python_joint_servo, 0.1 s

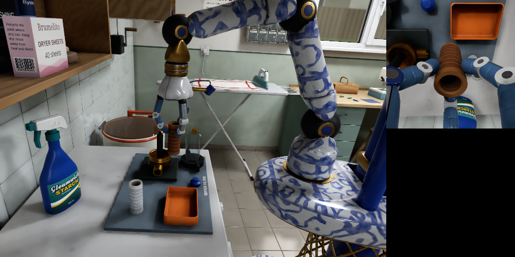R joints -4 19 22 90 -7 72 -43, 488 166 233, 0 0 -100, 34 94 1, 28, tips 0 -23 146, 20 11 146, -18 11 146. Torso joints 528. Base. Camera 344 787 500, 13 -91 -38, -98 -17 6
arm.servo_j([-0.074, 0.330, 0.376, 1.567, -0.122, 1.264, -0.758])
arm.gripper.move(0.028)
arm.move_thumb(0.000, -0.023, 0.146)
arm.move_index(0.020, 0.011, 0.146)
arm.move_middle(-0.018, 0.011, 0.146)
torso.move(0.528)
base.move(0.000, 0.000, 0.000)

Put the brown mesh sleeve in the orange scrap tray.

arm.servo_j([-0.145, 0.340, 0.395, 1.670, -0.131, 1.154, -0.654])
arm.gripper.move(0.013)
arm.move_thumb(0.000, -0.007, 0.139)
arm.move_index(-0.001, -0.002, 0.134)
arm.move_middle(0.001, 0.000, 0.136)
